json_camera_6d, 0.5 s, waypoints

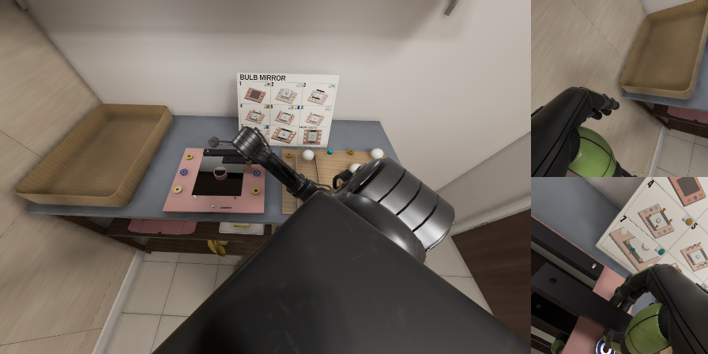R -61 -70 699, -1 57 82, 5 -82 57, 27, tips 16 26 124, 24 68 126, 7 68 125, -10 43 56, -22 42 51. L -488 63 161, 0 57 82, 70 59 -41, 96, tips 15 12 123, 21 -106 124, 4 -106 125, -13 -107 122, -28 -104 102. Base. Head -44 55. Camera 619, 0 -57 -82
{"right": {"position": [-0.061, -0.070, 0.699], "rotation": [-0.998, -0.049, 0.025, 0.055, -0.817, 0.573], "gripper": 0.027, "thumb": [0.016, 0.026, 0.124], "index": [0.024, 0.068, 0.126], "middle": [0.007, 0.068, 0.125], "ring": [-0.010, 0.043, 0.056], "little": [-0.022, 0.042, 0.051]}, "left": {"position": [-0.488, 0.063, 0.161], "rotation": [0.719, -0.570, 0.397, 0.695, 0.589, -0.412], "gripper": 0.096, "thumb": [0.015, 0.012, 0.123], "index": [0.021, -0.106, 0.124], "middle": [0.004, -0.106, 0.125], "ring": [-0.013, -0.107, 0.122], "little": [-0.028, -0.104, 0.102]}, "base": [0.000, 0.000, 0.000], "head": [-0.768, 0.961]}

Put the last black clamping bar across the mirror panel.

{"right": {"position": [-0.152, 0.027, 0.646], "rotation": [-1.000, -0.025, 0.007, 0.024, -0.825, 0.564], "gripper": 0.012, "thumb": [0.016, 0.044, 0.119], "index": [0.023, 0.058, 0.123], "middle": [0.006, 0.058, 0.122], "ring": [-0.011, 0.042, 0.056], "little": [-0.021, 0.042, 0.051]}, "left": {"position": [-0.488, 0.064, 0.160], "rotation": [0.719, -0.570, 0.397, 0.695, 0.590, -0.411], "gripper": 0.096, "thumb": [0.015, 0.012, 0.123], "index": [0.021, -0.106, 0.124], "middle": [0.004, -0.106, 0.125], "ring": [-0.013, -0.107, 0.122], "little": [-0.028, -0.104, 0.102]}, "base": [0.000, 0.000, 0.000], "head": [-0.765, 0.961]}
